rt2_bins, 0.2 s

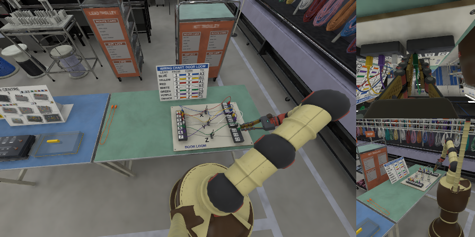R 372 -384 78, 23 81 -54, -96 27 0, 12. Base. Head -13 57. Camera 41 168 896, 53 -11 -84, -22 -98 0

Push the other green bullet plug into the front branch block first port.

0 128 129 124 128 128 128 255 128 128 128 128 128
